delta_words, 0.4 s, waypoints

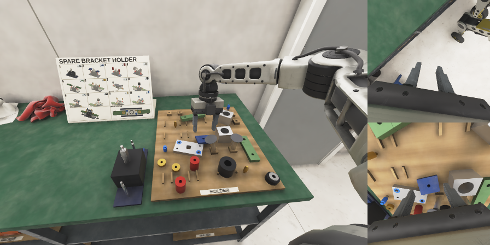R 83 383 419, -3 98 -22, 98 7 19, 68. L -495 278 2, 0 100 0, 69 0 -72, 36. Base. Head -20 40. Camera 1256, 0 65 76, 100 0 0

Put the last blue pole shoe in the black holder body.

R left 1 down 7 away 1 tipaway 0 open 4 L right 0 B500500500
